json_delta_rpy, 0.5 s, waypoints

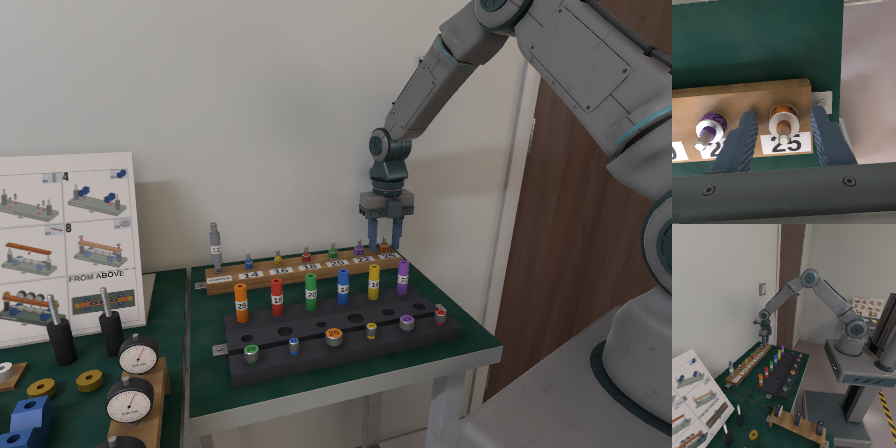R 614 -104 34, 0 0 -100, -30 -95 0, 45. Base. Camera 12 471 392, 76 -55 -35, -59 -81 1

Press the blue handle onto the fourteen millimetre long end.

{"arm": {"position": {"x": -23.1, "y": 46.9, "z": 53.5}, "grip": 0.37}}
